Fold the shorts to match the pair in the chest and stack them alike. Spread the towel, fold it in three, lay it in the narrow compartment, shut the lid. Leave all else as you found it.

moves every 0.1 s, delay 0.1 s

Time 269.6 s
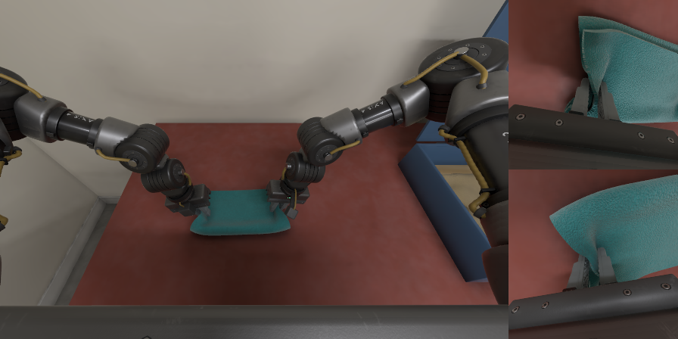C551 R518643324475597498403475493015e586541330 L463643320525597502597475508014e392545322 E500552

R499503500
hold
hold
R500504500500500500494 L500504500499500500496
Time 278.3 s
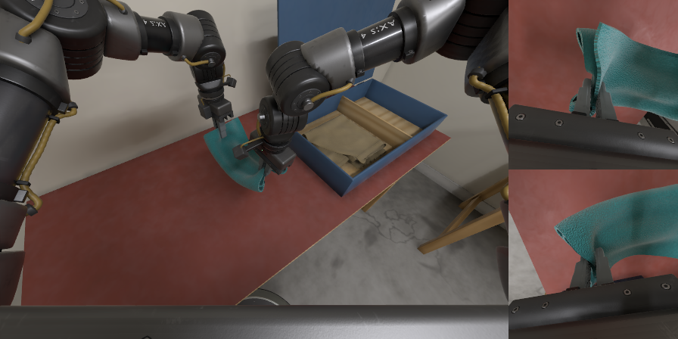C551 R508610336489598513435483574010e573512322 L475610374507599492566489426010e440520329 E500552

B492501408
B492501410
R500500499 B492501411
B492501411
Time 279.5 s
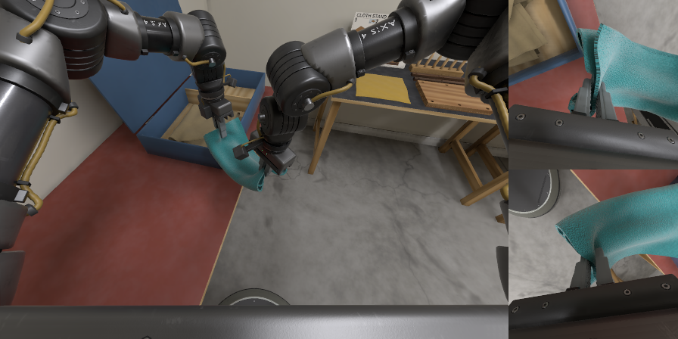C551 R508610336489598513434482573009e573512323 L475610374507599492566489426009e439520329 E500552

R499499500 B496501447
B496501453
B497501459
L499500499500501500497 B497501466
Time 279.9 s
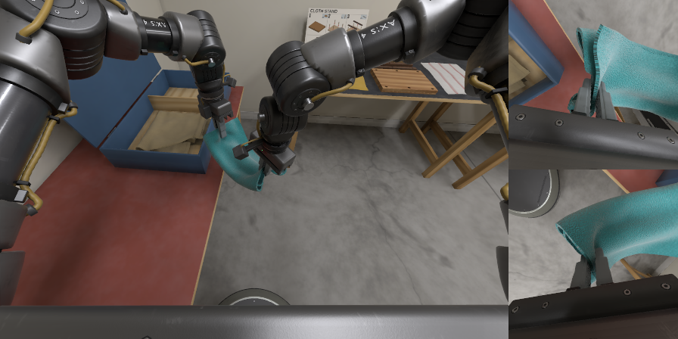C551 R508609336489598513434482573009e571512324 L474610374507599492566489426009e438520328 E500552

R499500499 L499499499500501500497 B498501473
L499500500500501500497 B498501480
L498499500500500500497 B499501488
L498500500500500499497
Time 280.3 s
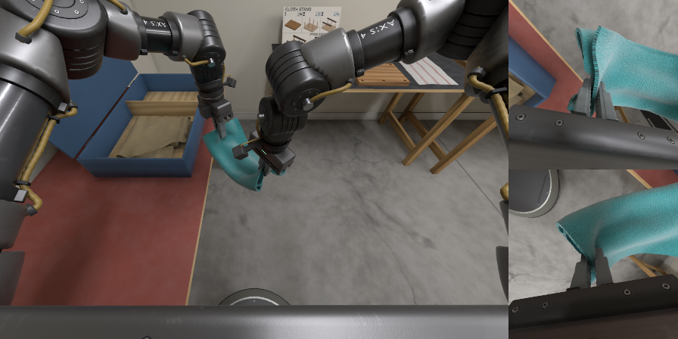C551 R508609336489598513434482573009e570512325 L474610374507599492566490426009e437520328 E500552

R499500500 L498500500500500499497 B504501499
L499500500500501500497 B509501500
R499500501 L500500501500501500497 B516500499
B523500497
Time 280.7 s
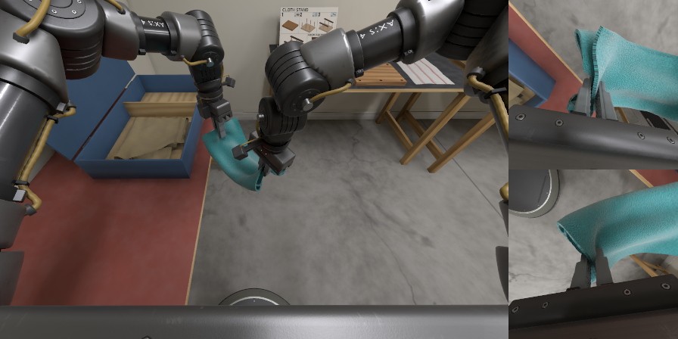C551 R508609336489598514434482573009e570512327 L474609374507599492566489426009e437520329 E500552

B530500496
B536500495
L500501501500501500497 B541500495
L500500500500501500497 B547500495
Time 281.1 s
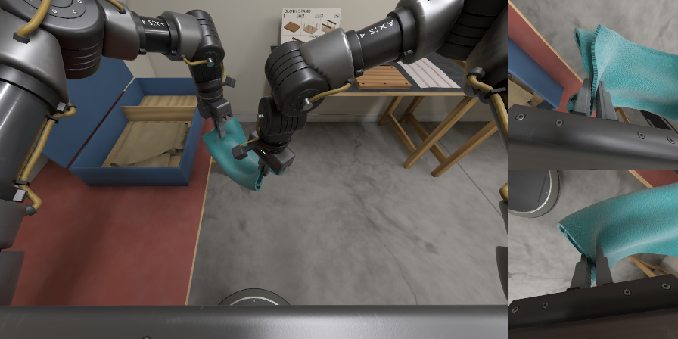C551 R508609336489598514434482573009e570512328 L474610374507599492566489426009e436520330 E500552

L500501501500500500497 B552500495
L500500501500500500497 B558499495
L500501502500500500497 B561499496
L500500501500501500500 B566499497
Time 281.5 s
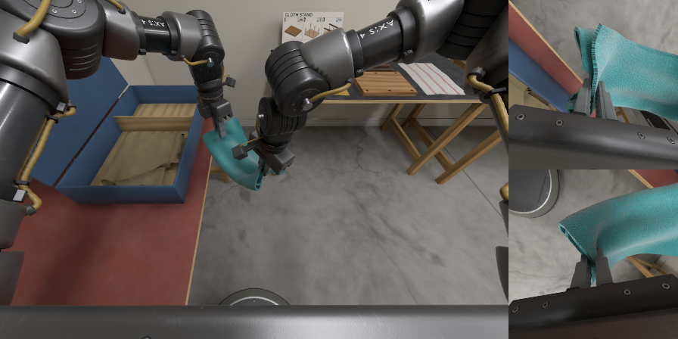C551 R508609336489598514434482573009e570512328 L474610374507599492566489426009e436520331 E500552

B568499498
B570499498
L500500499500501500497 B573499499
L500500500500501500497 B575499500
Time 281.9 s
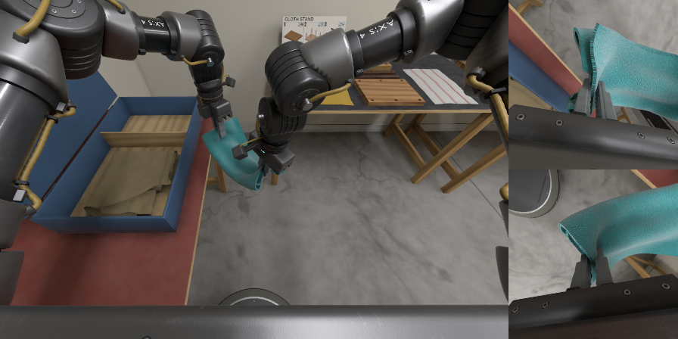C551 R508609336489598514434482573009e570512329 L474610374507599492566489426009e436520332 E500552

L500501501500501500497 B575499500
L500500500 B576499501
L500500500500500500497 B574500502
B573500502
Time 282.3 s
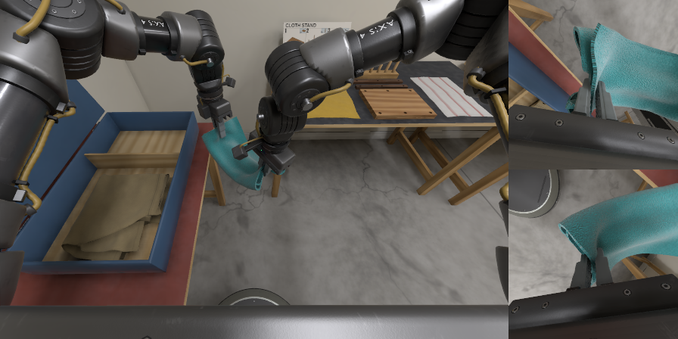C551 R508610336489598513434482573009e570512329 L474610374507599492566489426009e436520331 E500552

B571500501
B569499500
B566500501
B562500501
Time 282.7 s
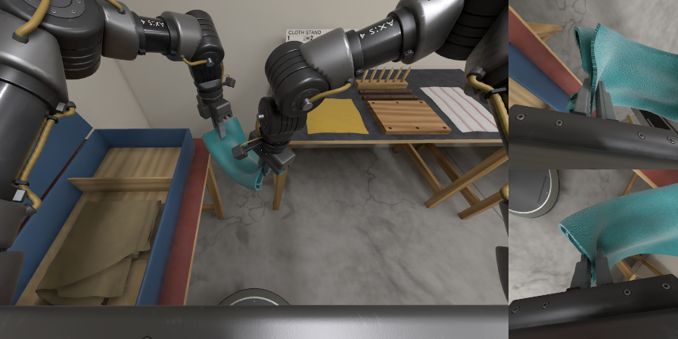C551 R508610336489598513434483573009e570512328 L474610374507599492566489426009e436520331 E500552

B558500501
B554500499
L500499499500501500497 B548500500
B542500500
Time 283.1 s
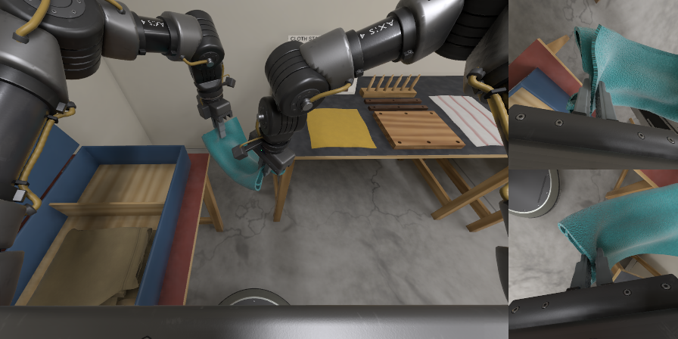C551 R508610336489598513434483573009e570512327 L474610374507599492566489426009e436520330 E500552

B537500500
L500498497501501500497 B531500500
B525500500
L500499498500500500497 B518500500
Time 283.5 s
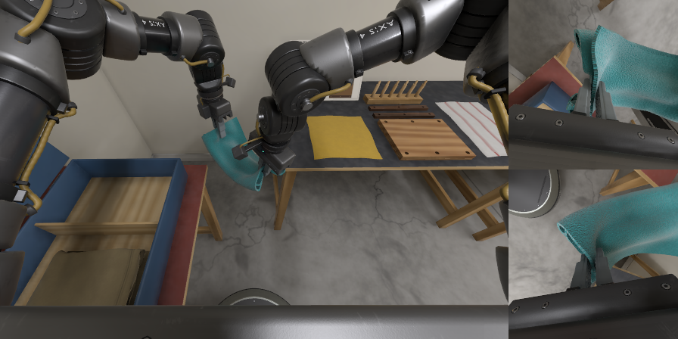C552 R508610336489598513434483573009e570512326 L474610374507599492566489426009e436520328 E500552

L500499499500500500500 B511500501
L500499499500500500497
hold
hold
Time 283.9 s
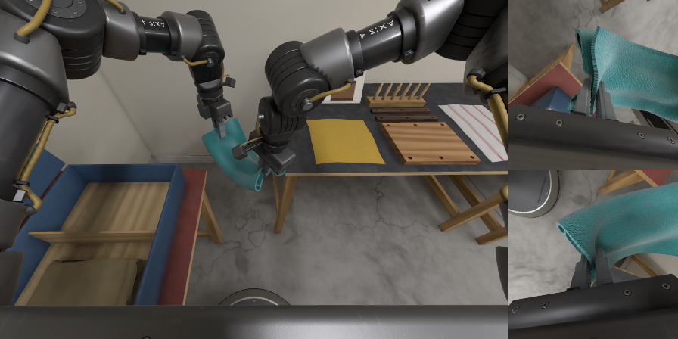C552 R508610336489598513434483573009e570512324 L474610374507599492566489426009e436520327 E500552

hold
L500500500500501500500
hold
hold
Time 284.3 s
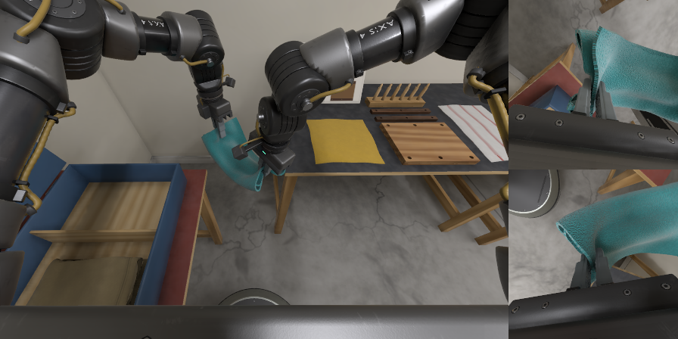C551 R508610336489598513434482573009e570512325 L474610374507599492566489426009e436520328 E500552

hold
hold
hold
hold
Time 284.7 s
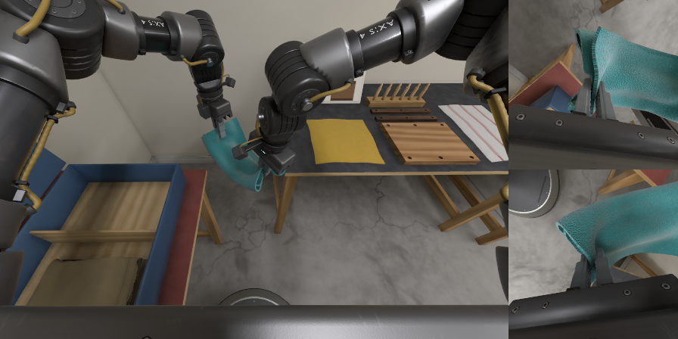C551 R508609336489598513434482573009e570512325 L474610374507599492566489426009e436520328 E500552

hold
B502500506
B504500516
B507500529
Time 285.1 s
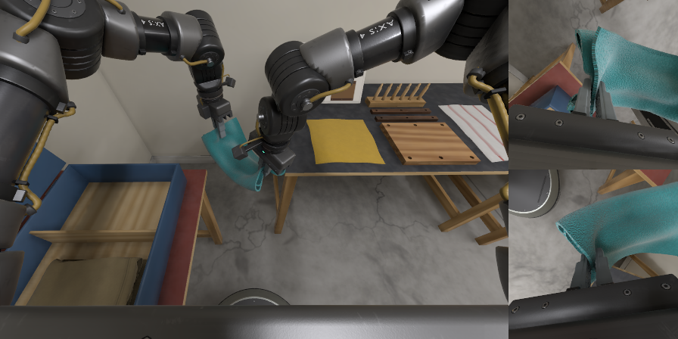C551 R508609336488598514434482573009e569512326 L474610374507599492566489426009e435520328 E500552

R498500501 L497501501 B511500540
R497500501 B514501551
B516501561
L498500500 B518501568
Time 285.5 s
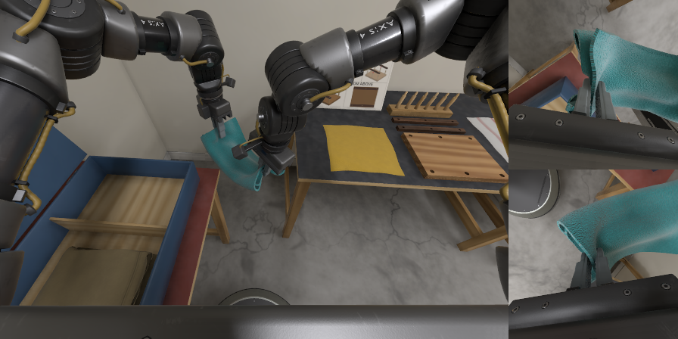C551 R508609336489598513435482574009e567512327 L473610374507599492566489425009e433520327 E500552

R499500499500499500500 L498499499500499500500 B520501573
R499500499500498500500 B521502579
L499500500500498500497 B522502582
L499500500500499500497 B523502583
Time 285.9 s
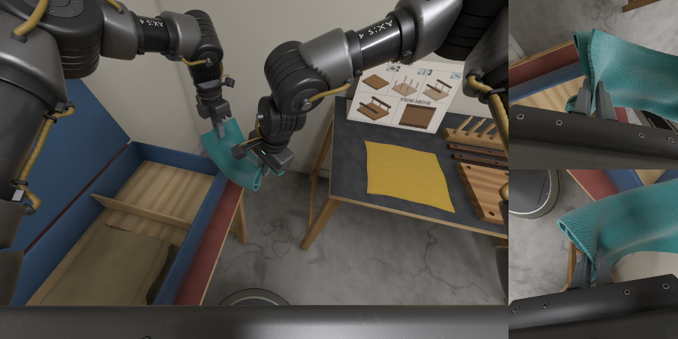C551 R507610336488598513435482574009e566512328 L473610374507599492566489426009e432520327 E500552

R499499499 L499500499500499500497 B523502583
L500500499500499500497 B522502581
L500499499500499500497 B520502576
L500498499500499500497 B519502570
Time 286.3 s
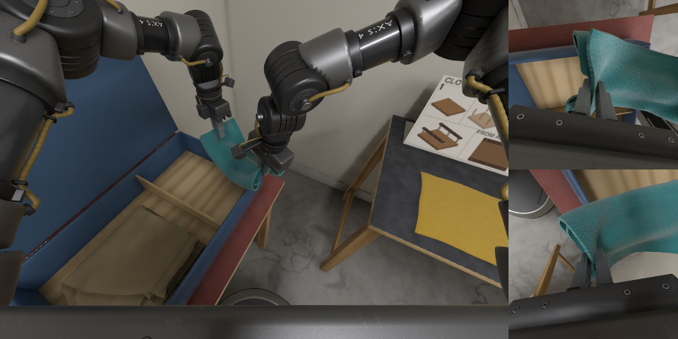C551 R507610336489598513435483574009e567512327 L473610374507599492567489426009e433520327 E500552

L501499499500500500497 B517501563
L501499499500500500497 B514501553
L502500500500500500497 B511501544
R502499499 L502499499500499500497 B509501533
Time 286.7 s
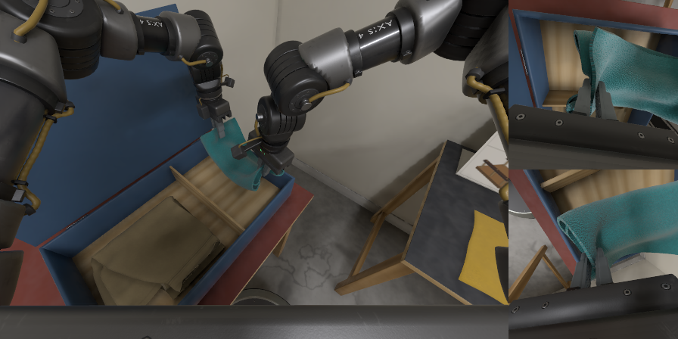C552 R507610336489598513435483574009e568512326 L474610374507599491566489426009e434520327 E500552

L502499499500499500497 B506501521
R502499499 L502499499500499501497
R503500499 L502499500500500501497
L502499499501500501497
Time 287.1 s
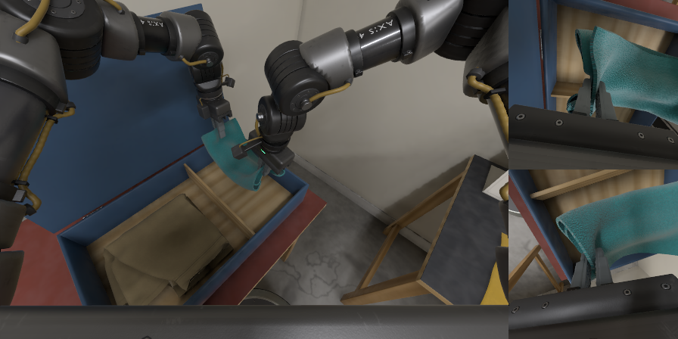C551 R508609336489598513435483574009e570512324 L474610374507599491567489426009e437520327 E500552

L501499499501500500497
hold
R498500500
hold
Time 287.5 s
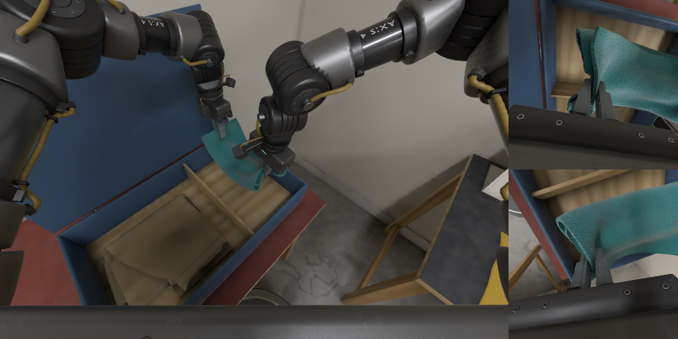C551 R508609336488598513435482574009e570512325 L474610374507599492566489426009e436520328 E500552

hold
hold
L500499500500499500497
hold
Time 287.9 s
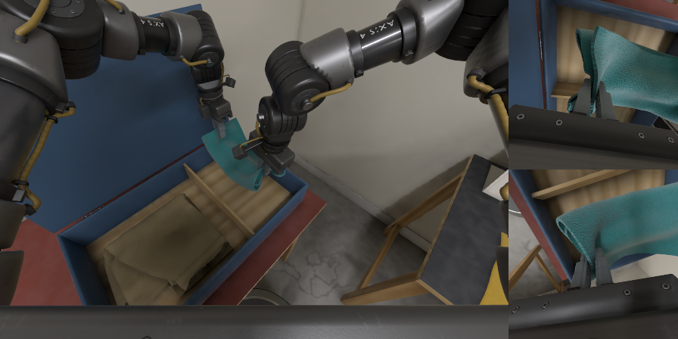C551 R508609336488598513435482574009e570512325 L474610374507599492566489426009e436520328 E500552

hold
L500500500500499500497
hold
L500500499500500500497
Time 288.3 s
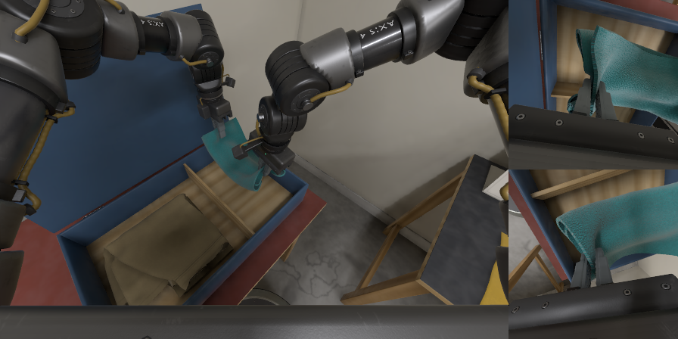C551 R508609336488598513435483574009e570512325 L474610374507599492567489426009e436520328 E500552

L500500500500500500497
L500500500500500500497
hold
hold
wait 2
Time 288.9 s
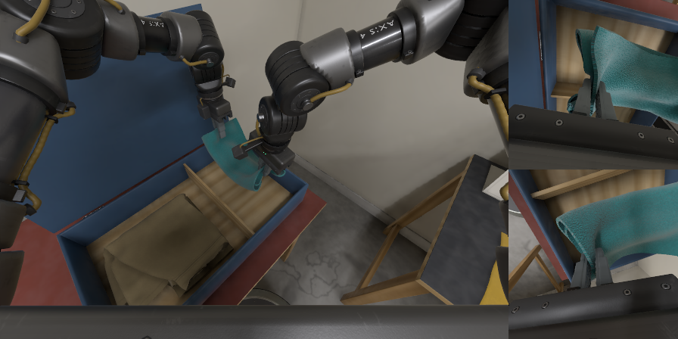C551 R508609336488598513435482574009e570512325 L474610374507599492566489426009e436520328 E500552

hold
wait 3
R500507501 L498507500500499500500
R500515502499498499500 L497515500500498500500
R499526504498497498500 L495525500501497501497
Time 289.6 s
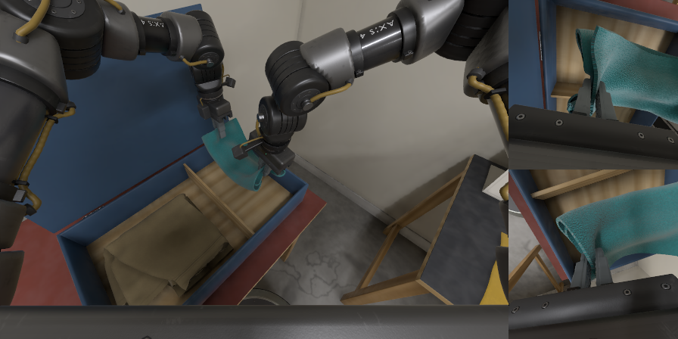C551 R508611336489598513435483574009e569514326 L474611374507599492566489426009e435522329 E500552

R499531505498496498500 L495530501501496501500
R499534504498496498500 L495533501501496501497
R500534502498496498500 L495534500501496501497
R500534501498497498500 L497534500501497501497e498530506
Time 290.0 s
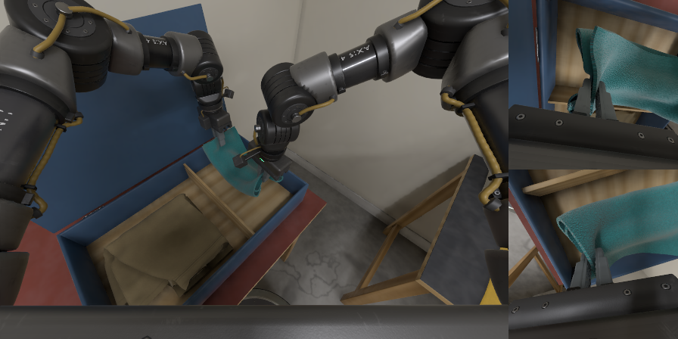C551 R508622338490599510431486571009e567523329 L472622374507600493569490428009e434529330 E500552

R500534500498498498500 L498534500501498501497
R501534500e491524505 L498534501501499501497
R501535499498499498500e490523504 L498534502501500501497
R501534499 L499534501501499501497
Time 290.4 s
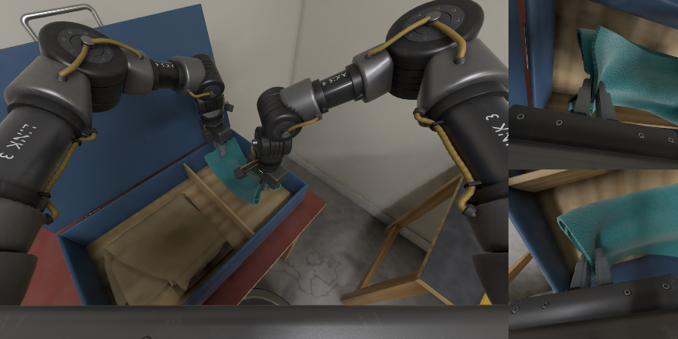C551 R508635338492599507430489570009e563533331 L471635374505600494570492429009e435540332 E500552

R501533498498499498500 L500533500501499500497
R501527498 L500528500e501525501
R501521499499499498500 L499521501e501521501
R501512499 L499512500e501512500
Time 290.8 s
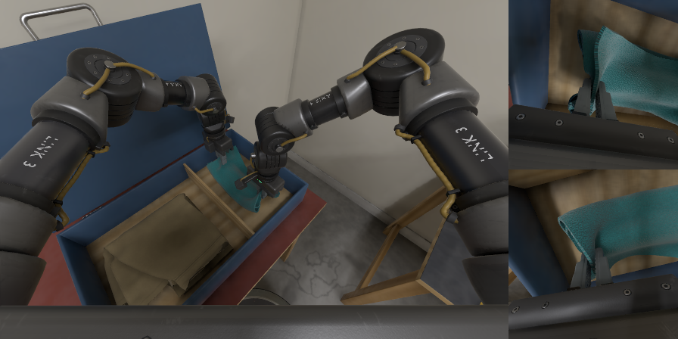C551 R508647338494600505429492570009e560541332 L471647375505600495571492430009e436549332 E500552

L500505500501500501500e501505500
hold
hold
R500498500499500500500
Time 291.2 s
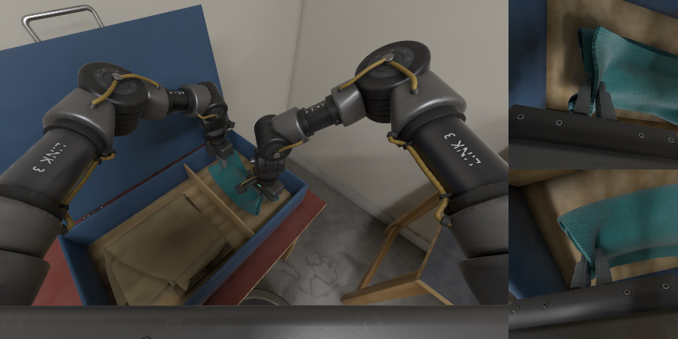C551 R508649338495600505429493570009e560542332 L471649375505600495570493429009e436550332 E500552

hold
R500500499
hold
hold
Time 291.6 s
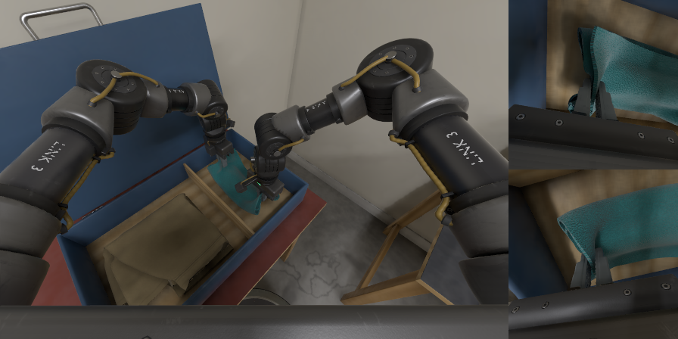C551 R508649338495600505429493570009e560542332 L471649375505600495571493429009e436550332 E500552

hold
R500502500 L500502500
R500505500 L499504500
R500507499 L499506500
